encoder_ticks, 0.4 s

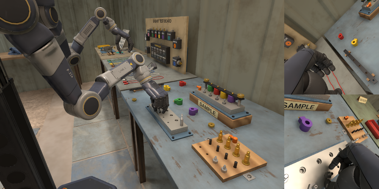R joints -27 26 -10 73 -33 -101 88, 477 -73 45, 0 0 -100, 52 -85 0, 12, tips 12 28 124, 16 67 125, 6 43 68, -9 40 61, -22 39 55. L joints 70 46 -49 109 51 -96 -4, 438 347 251, 0 0 -100, -98 18 0, 39, tips 15 -20 124, 21 -75 125, 4 -74 125, -12 -75 122, -27 -77 109. Torso joints 635. Base. Camera 205 -688 425, 28 87 -41, 94 -32 -5
1740,2346,1937,2879,1675,904,3055,12,12,28,124,16,67,125,6,43,68,-9,40,61,-22,39,55,2846,2575,1494,3289,2627,950,1998,39,15,-20,124,21,-75,125,4,-74,125,-12,-75,122,-27,-77,109,635,0,0,2048

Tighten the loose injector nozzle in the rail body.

1742,2348,1937,2892,1674,894,3043,0,16,40,121,17,57,122,6,44,71,-10,40,63,-21,40,56,2846,2575,1494,3289,2628,950,1998,39,15,-20,124,21,-75,125,4,-74,125,-12,-75,122,-27,-78,109,635,0,0,2048
